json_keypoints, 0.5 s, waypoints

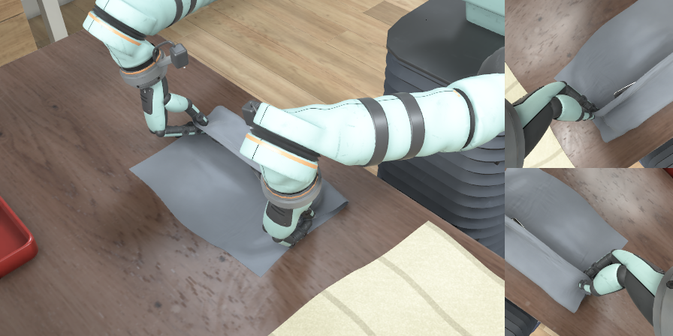R 626 -125 31, -75 17 -64, 65 0 -76, 0, tips 14 34 104, 19 43 106, 3 38 105. L 632 105 26, -75 -17 -64, -65 -1 76, 0, tips 7 -41 103, 20 -40 105, 3 -53 104. Base. Camera 1014 500 629, -44 -57 -69, -75 65 -6
{"right": {"points": [716.1, -145.3, 106.9, 619.4, -124.7, 38.3, 632.3, -124.7, 23.0], "thumb": [13.7, 34.5, 104.0], "index": [19.2, 43.2, 105.9], "middle": [2.6, 37.8, 105.0]}, "left": {"points": [721.8, 125.6, 102.2, 625.3, 104.8, 33.2, 638.3, 105.0, 17.9], "thumb": [7.0, -41.4, 103.5], "index": [20.0, -39.9, 104.8], "middle": [3.4, -53.1, 104.3]}, "base": [0.0, 0.0, 0.000]}

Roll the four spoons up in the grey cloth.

{"right": {"points": [720.7, -145.6, 111.4, 617.1, -125.2, 50.8, 643.7, -125.1, 19.4], "thumb": [12.4, 22.5, 104.4], "index": [17.6, 55.9, 105.0], "middle": [3.8, 56.7, 105.2]}, "left": {"points": [726.6, 127.1, 105.9, 622.4, 106.1, 46.0, 650.6, 106.5, 12.8], "thumb": [13.0, -21.5, 104.3], "index": [17.6, -57.1, 105.0], "middle": [3.5, -56.2, 105.8]}}
